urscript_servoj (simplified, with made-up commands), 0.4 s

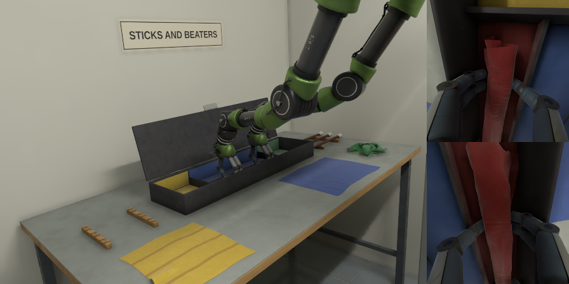R joints -14 25 55 -8 -53 -162, 613 -91 836, -21 0 -98, -98 0 21, 38, tips 0 -27 146, 12 27 147, -12 28 147. L joints -12 24 57 -7 -53 -164, 611 110 836, -21 0 -98, 98 0 -21, 38, tips 0 28 146, 12 -27 147, -12 -28 147. Torso joints 750. Base. Camera -289 1004 1295, 72 -65 -24, -68 -73 -8
right: servoj([-0.2510, 0.4330, 0.9636, -0.1462, -0.9216, -2.8314])
right: rq_move(179)
right: set_thumb([0.000, -0.027, 0.146])
right: set_index([0.012, 0.027, 0.147])
right: set_middle([-0.012, 0.028, 0.147])
left: servoj([-0.2164, 0.4114, 0.9966, -0.1275, -0.9290, -2.8682])
left: rq_move(178)
left: set_thumb([0.000, 0.028, 0.146])
left: set_index([0.012, -0.027, 0.147])
left: set_middle([-0.012, -0.028, 0.147])
set_torso([0.750])
set_base([0.000, 0.000, 0.0000])

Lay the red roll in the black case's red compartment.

right: servoj([-0.2509, 0.4331, 0.9679, -0.1461, -0.9251, -2.8321])
right: rq_move(175)
right: set_index([0.012, 0.030, 0.147])
right: set_middle([-0.012, 0.029, 0.147])
left: servoj([-0.2157, 0.4175, 0.9930, -0.1269, -0.9310, -2.8695])
left: rq_move(181)
left: set_thumb([0.000, 0.027, 0.146])
left: set_index([0.012, -0.026, 0.147])
left: set_middle([-0.012, -0.027, 0.147])
set_base([0.000, 0.000, -0.0001])
